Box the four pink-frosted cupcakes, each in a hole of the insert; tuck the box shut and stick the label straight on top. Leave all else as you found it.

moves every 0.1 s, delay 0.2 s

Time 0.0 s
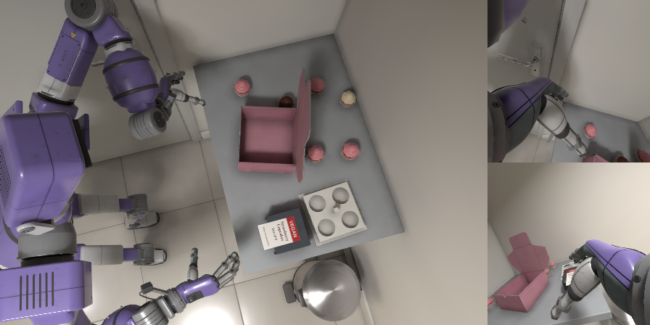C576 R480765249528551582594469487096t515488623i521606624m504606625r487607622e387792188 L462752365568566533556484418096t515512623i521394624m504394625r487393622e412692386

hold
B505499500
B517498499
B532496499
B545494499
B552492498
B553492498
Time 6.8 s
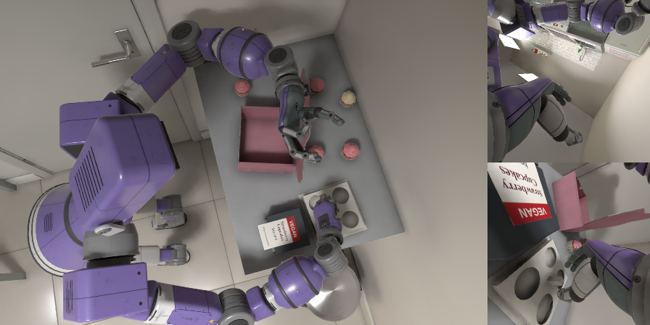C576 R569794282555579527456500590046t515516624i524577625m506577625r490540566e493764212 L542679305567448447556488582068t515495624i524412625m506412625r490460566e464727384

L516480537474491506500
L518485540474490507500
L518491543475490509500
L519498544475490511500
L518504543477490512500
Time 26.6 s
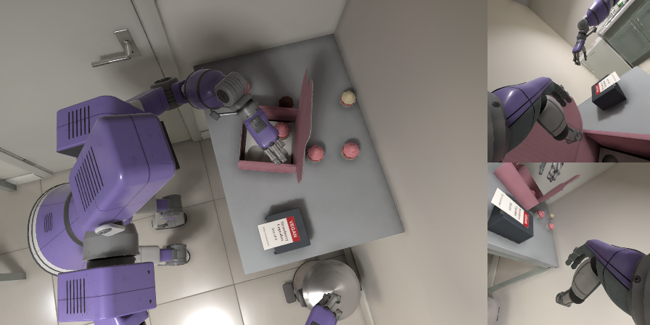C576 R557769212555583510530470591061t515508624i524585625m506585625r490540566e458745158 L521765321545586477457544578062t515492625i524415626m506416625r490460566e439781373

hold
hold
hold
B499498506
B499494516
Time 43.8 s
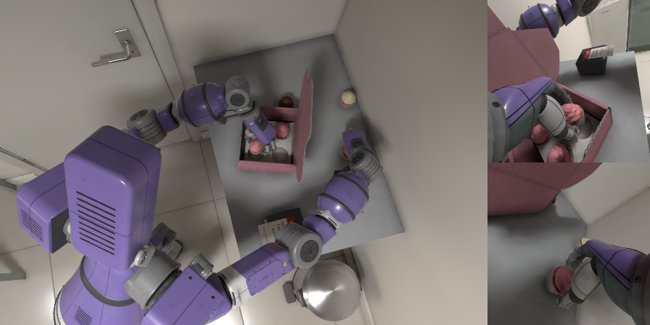C576 R589804335527596505482500598067t515506624i523588625m506588626r490540566e535749255 L511791333492599488418500557039t515483624i523429625m506429625r490458559e429762338

L499521499
L500516499
L500513500
L500508500
hold
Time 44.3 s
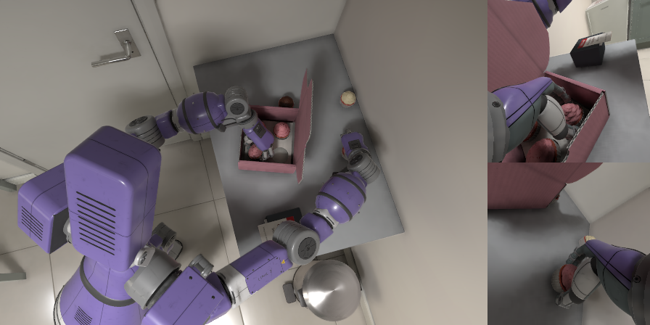C576 R589807335527596505482500598067t515506624i523588625m506588626r490540566e533750257 L511804333492599488418501557040t515484624i524429625m506429625r490459560e427768336

hold
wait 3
R500500501
hold
hold
hold
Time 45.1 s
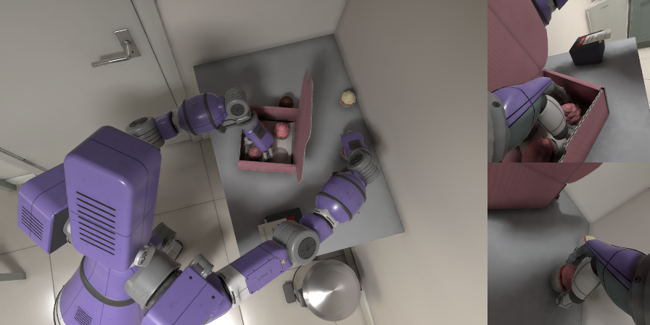C576 R589807335527596505482500598067t515506624i523588625m506588626r490540566e533750257 L511805333492599488418500557040t515484624i524429625m506429625r490459560e427769335

Rt500503500i500498500m500497500 L500500500t500497500m500502500
Rt500506500i500496500m500495500 Lt500499500i500501500m500501500
Ri500495500 Lt500501500i500499500m500499500
Rt500505500i500495500m500495500 Lt500501500i500498500m500498500
Rt500504500i500495500m500495500 Lt500502500i500497500m500497500
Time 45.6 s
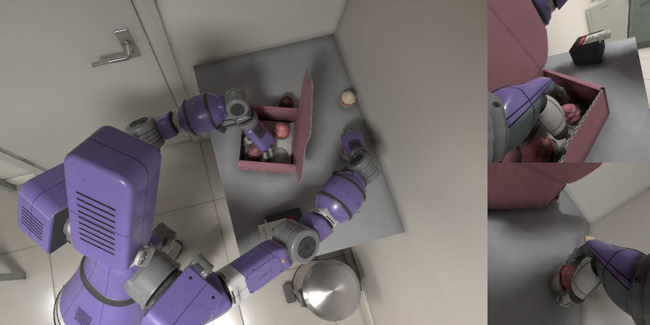C576 R589807335527596505482500598061t515509624i523586625m506584626r490540566e533750257 L511805333492599488418500557041t515484624i524429626m506429625r490459560e427769335

Rt500504500i500495500m500494500 Lt500502500i500497500m500497500
Rt500504500i501495500m500494500 Lt500505500i500493500m500492500r500500501
Rt500499500i501495500m500499499 Lt500508500i500489500m500485500r500501503
Ri501500500m500499499 Lt500506500i500491500m500484500r500501504
Rt500505500i499499500m500497499r500500499 Lt500502500m500487500r500501504
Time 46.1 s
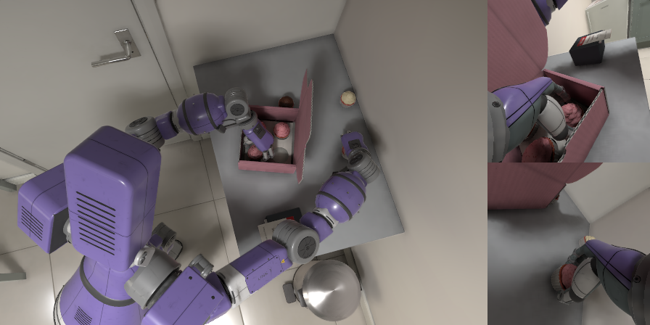C576 R589807335527596505482500598050t515513624i524579626m506578626r490540566e533750257 L511805333492599488418501557050t515489624i524422626m506424625r490459560e427769335

R500498500i499500500r500500497 L500500500t500499500m500492500r500500503
R500490500i499498500 L499493501m500496500
R499481499r500500497 L498484501m500499500r500500501
R495472496r500501498 L499474501m500505500
R489467490500501501500r500501498e516499467 L501467502m500507501
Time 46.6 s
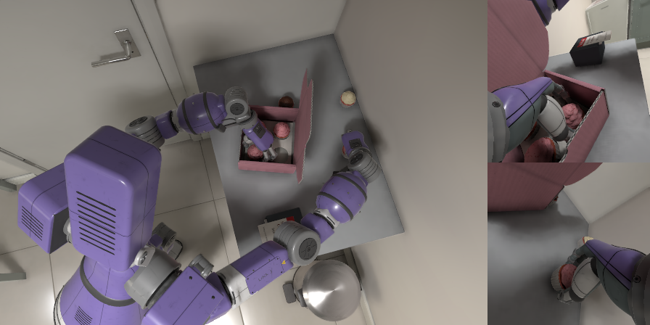C576 R589804335527596505482500598049t515514625i523578626m506578625r490540563e534750256 L510803333492599488418501557065t514492624i524415626m506408625r490460565e427769335

R481463483501503502500 L503459502
R473462478500504502500t500505499i500498499m500496499r500500499 L504456504499499500500m500503500
R470460475500504502500 L501461512495492500500
R470461476501503503500 L497472521491483499500
R469460476500503503500 L494485527488478498500
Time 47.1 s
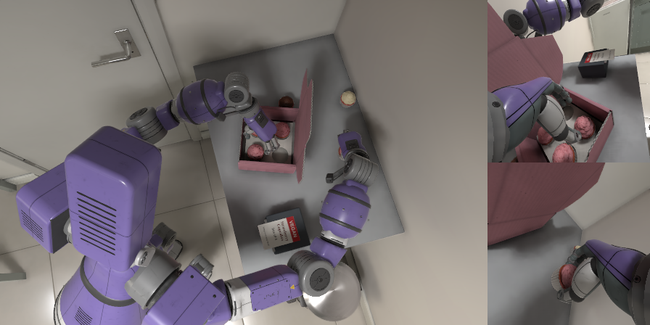C576 R579785327526596504487500599048t515514624i523577625m506577625r490541561e542749238 L511782335493599487416501555062t514492624i524415626m506415625r490460566e430761339

R470460476500504503500 L493495527487477498500
R471460476500504503500 L492498526487477498500
R471459476500503503500 L492498526487477498500
R471460476500503503500 L492498526488477498500
R471460476500504503500 L492499526488477498500
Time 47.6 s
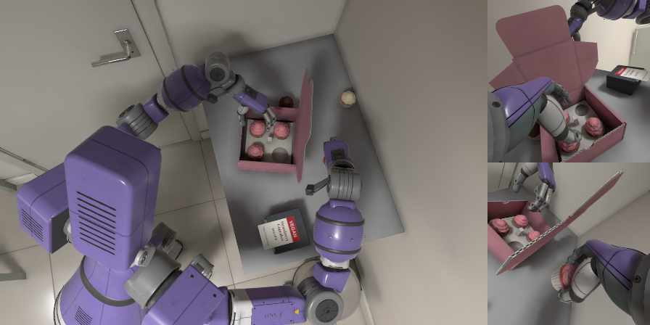C576 R562763313523597503493498600046t515515624i523577625m506576625r490541561e545744221 L509776348506593463402512514062t514492624i524415626m506415625r490460566e422762342

R470459476501504503500e503481487 L492499526487477498500e480508501
R470459476501504503500 L492499526487477498500
R468460477500505503500 L492498525488477498500
R466465482501507503500 L492499525487477498500
R466484498503511500500 L491499524487477498500
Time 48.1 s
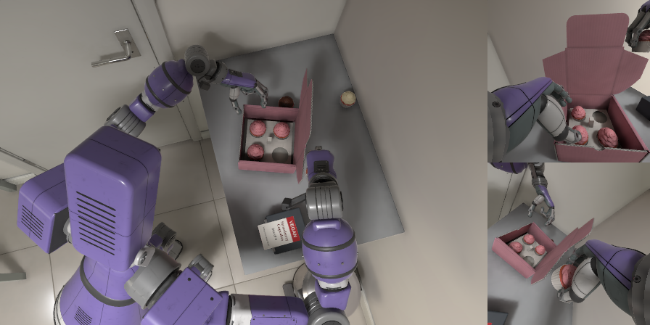C576 R546742300519598503501497600046t515515624i523577625m506576625r490541561e547736213 L505774362529581450406513468062t514492624i524415626m506415625r490460566e412767343

R467505514504515498500 L492499523488478498500
R477523527504515497500 L492499523489479498500
R489535534504513496500 L494499520490481498500
R495542536504512496500 L496499514492486499500
R497543535504511496500 L497499509495491499500
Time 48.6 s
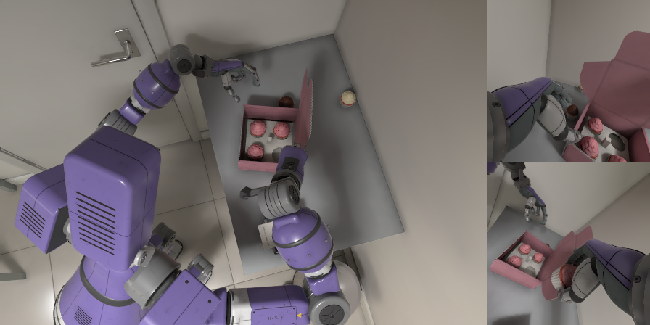C576 R530742305523597504524490597045t515516624i523576625m506575625r490541561e547734222 L502773375553568450429505430062t514492624i524415626m506415625r490460566e404772341

R498543535503510495500 L498500505498495500500
R498542535503510495500e488521528
R498540533503510495500e487519527 L500500500500500500500
R499535529503509496500t499503500i501498500e486518524
R499527522503507497500e488514518
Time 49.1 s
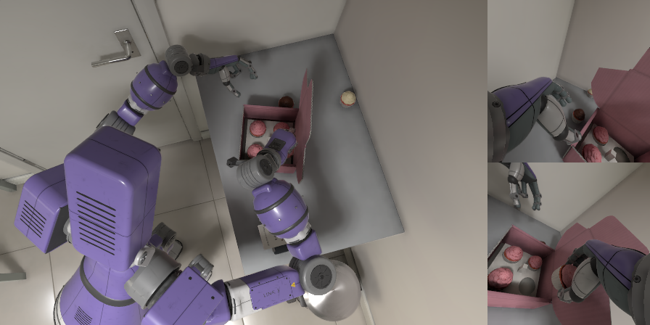C576 R529763323531595504541483590045t515516624i523576625m506575625r490541561e542746238 L501773379560564452438500422062t514492624i524415626m506415625r490460566e402773340

R499519515502504498500
R500509507501502499500
R501502502t500504500i499499500m500497500
hold
hold
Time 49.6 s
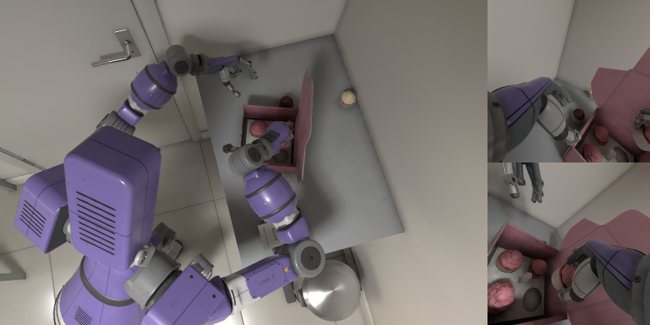C576 R529776333536593504550477584044t514516624i524575625m506575625r490541561e537753247 L501773379560564452438500422062t514492624i524415626m506415625r490460566e402773340

R501506500498501501500 Lt501497500i500502500m500503500
R501512500495502503500 Lt501492500i500508500m500508500
R502519499492502506500 Lt500488500i500512500m500512500
R504524498490503507500 Lt500489500i500511500m500510500
R504528498490503506500 Lt500496500i500501500m500502500r500500499
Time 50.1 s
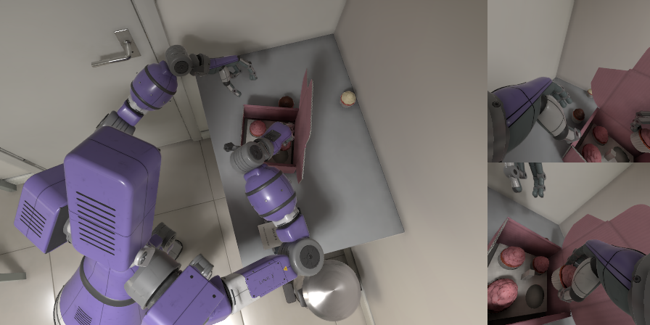C576 R529780333533594499552483584043t514516624i523575625m506575625r490541561e537753247 L501773378560564452437500422052t515487624i524420626m506420625r490460566e402773340

R503529499492503505500 Lt500501500i500502500m500501500r500500501
R502529499495502504500t501504499i500498500m500497499 Lt500501500
R502528498 Lt500497499i500505499m500503499r500500499
R501523499e499507495 Lt500498500i500501500m500502500r500499500
R500519499e499504497 Lt500498500i500501500m500501500
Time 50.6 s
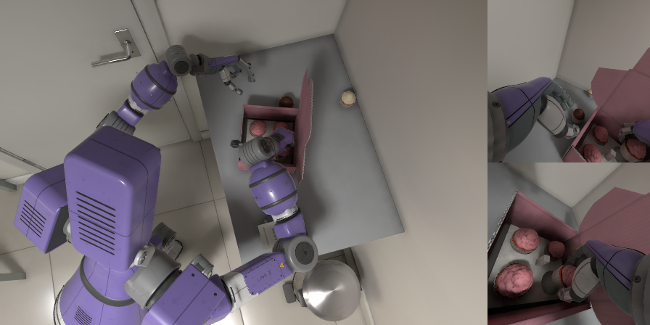C576 R531795332522596484557501582043t515517624i524575625m506574625r490541561e534758249 L501773379560564452437500422039t515481624i524428626m506427625r490460566e402773340

R500515500 Lt500497500i500502500m500501500r500500498
R500512500 Lt500499500i500501500m500500501r500501500
R500507500 Li500499500
R500502500
hold
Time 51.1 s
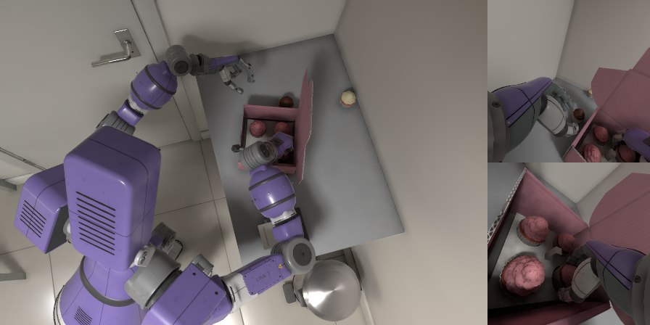C576 R531804331523596484557500582042t515517624i524575625m506574625r490541561e532761248 L501773379560564452437500422033t515477624i524430625m506429625r490460565e402773340

Lm500500499
Rt500503500m500498500
Rt500501500m500499500
Rt500499500i500501500m500501500
Rt500499500i500502500m500502500
Rt500498500i500503500m500503500
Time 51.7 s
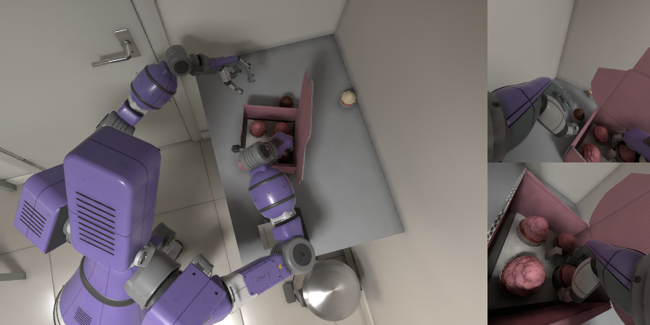C576 R531804331523596485557500582042t515517624i523574625m506574625r490541561e532761247 L501773378560564452437500422034t515478624i524429625m506429625r490460566e402773340

Rt500497500i500504500m500503500
Rt500494500i500508501m500507500r500500501
Rt500493500i501511501m500508500r500499503
Rt500496500i501512500r500499504
Ri501511500
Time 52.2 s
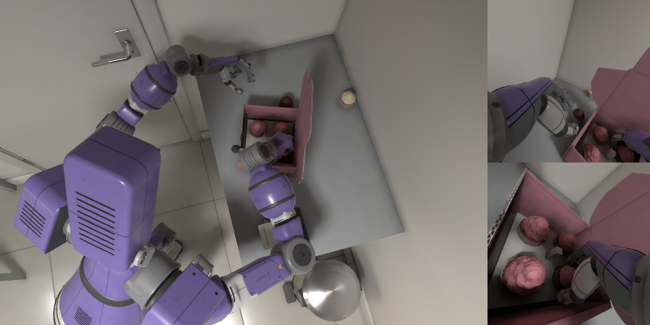C576 R531804331523596485557500582052t515512624i523577625m506580625r490541561e532761247 L501773378560564452437500422034t515478624i524429625m506429625r490460566e402773340

Ri501508500r500500502
hold
R500500500r500500501
R500492500
R500481500i501501500
R499470501i500496500
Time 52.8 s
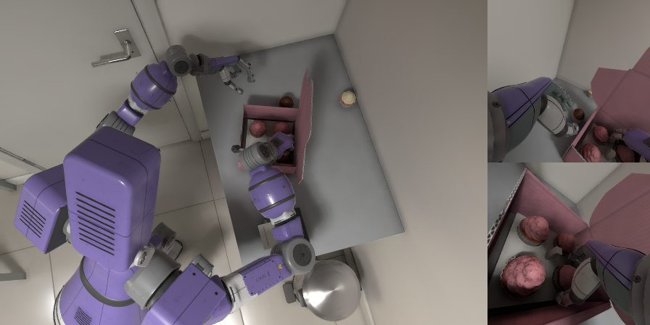C576 R531804331523596485557500582063t515509624i524589625m506585625r490540565e532761247 L501773378560564452437500422034t515478624i524429625m506429625r490460566e402773340

R498461501502499498500i500495500
R495455500509495494500i499496500
R492453497513491491500e513486487
R487472488507483495500e514488478
R482495480497477501500e513493472
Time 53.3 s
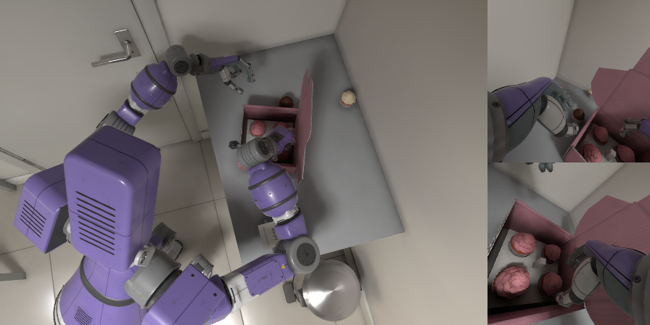C576 R530787332527596491554493584061t515509624i524586625m506585625r490540566e535756248 L501773379560564452437500422034t515478624i524429625m506429625r490460566e402773340

R482508477492476504500
R483512479490479505500
R487510484492484504500
R491507489494488503500
R496504494
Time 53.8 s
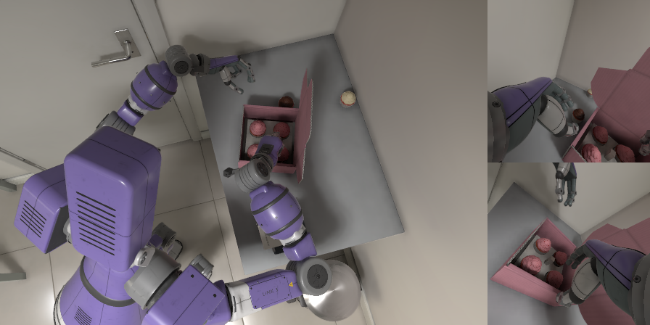C576 R521782323528596500519495598061t515509624i523585625m506585625r490540566e541752235 L501773378560564452437500422034t515478624i524429625m506429625r490460566e402773340

hold
hold
hold
R500506500t500506500i500495500m500495500
R500513500
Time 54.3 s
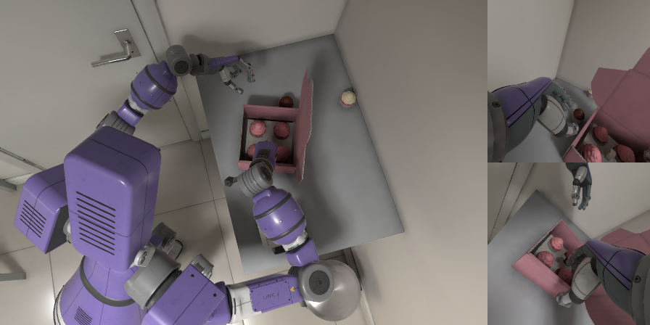C576 R518784319526597498508500600061t515509624i523585625m506585625r490540566e542752232 L501773378560564452437500422034t515478624i524429625m506429625r490460566e402773340

R500518500i500495500m500495500
R500518500500499500500t500504500i500495500m500495500
R500517500t500504500i500495500m500495500
R500512500i500495500m500495500
R500507500t500504500i500495500m500495500
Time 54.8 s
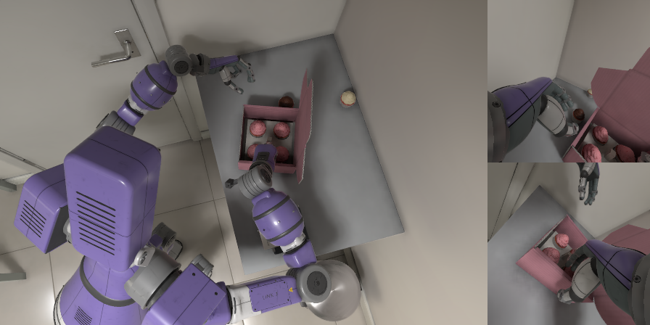C576 R518792319526597498508500600047t515515624i523578625m506578625r490540566e541755231 L501773378560564452437500422034t515478624i524429625m506429625r490460566e402773340

Ri500495500m500495500
Rt500503500i500495500m500495500
Rt500503500i500495500m500495500
Rt500504500i500495500m500496500
Ri500495500m500495500
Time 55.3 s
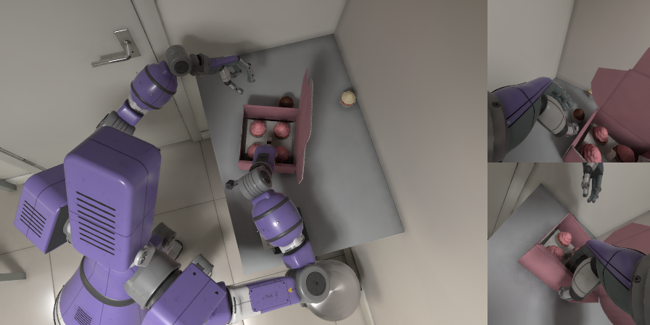C576 R518795319526597498508500600035t515520624i523570625m506570625r490540566e540756230 L501773378560564452437500422034t515478624i524429625m506429625r490460566e402773340

Rt500504500i500495500m500496500
Rt500504500i500495500m500495500
Rt500504500i500495500m500495500
Rt500504500i500495500m500495500
Rt500504500i500495500m500495500
